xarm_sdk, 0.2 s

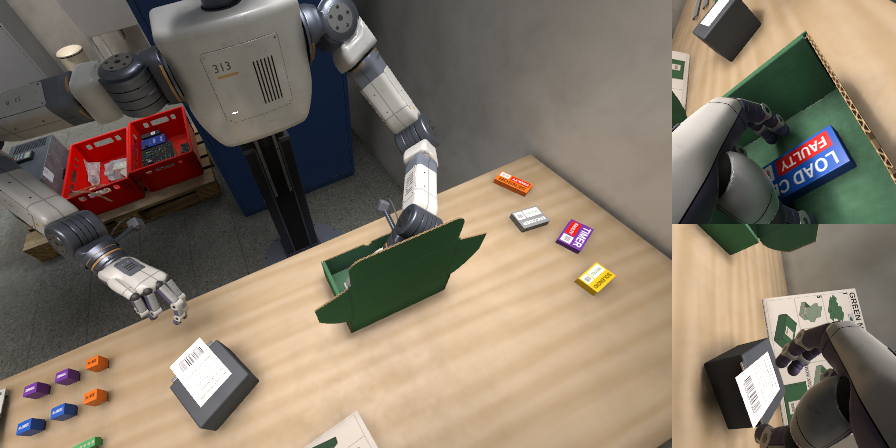R 434 -342 153, 52 -11 -85, 54 81 22, 57, tips 15 11 124, 24 82 125, 7 83 125, -10 40 66, -21 39 59. L 509 72 22, 0 -6 -100, -5 100 -6, 78, tips 15 0 125, 24 -93 126, 6 -93 126, -10 -41 64, -22 -39 58. Base. Camera 812 -65 726, -58 17 -79, 41 91 -11
right.set_servo_cartesian([433.9, -341.7, 153.1, 165.4, 28.9, 139.5])
right.set_gripper_position(504)
right.move_thumb(15.4, 10.7, 124.1)
right.move_index(23.6, 82.4, 125.4)
right.move_middle(6.7, 82.8, 125.4)
right.move_ring(-9.8, 40.2, 66.1)
right.move_little(-21.4, 39.2, 59.4)
left.set_servo_cartesian([508.5, 71.8, 22.3, -176.3, 0.0, -177.0])
left.set_gripper_position(694)
left.move_thumb(15.0, 0.1, 124.6)
left.move_index(23.7, -93.1, 125.7)
left.move_middle(6.1, -93.4, 125.5)
left.move_ring(-9.9, -41.1, 64.2)
left.move_little(-21.9, -39.4, 58.2)
base.move(0.0, 0.0, 0.0)

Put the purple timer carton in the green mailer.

right.set_servo_cartesian([433.7, -342.0, 153.2, 165.4, 28.9, 139.5])
right.set_gripper_position(508)
right.move_thumb(15.4, 10.7, 124.2)
right.move_index(23.1, 82.0, 124.8)
right.move_middle(6.6, 83.0, 125.4)
right.move_ring(-9.8, 39.9, 65.4)
right.move_little(-21.3, 39.0, 59.0)
left.set_servo_cartesian([508.5, 71.8, 35.4, -176.3, 0.0, -177.0])
left.move_thumb(15.3, 0.7, 124.7)
left.move_index(23.7, -93.2, 125.7)
left.move_middle(6.1, -93.7, 125.5)
left.move_ring(-9.9, -41.1, 65.3)
left.move_little(-21.7, -39.4, 58.3)
base.move(0.0, -0.1, 0.0)
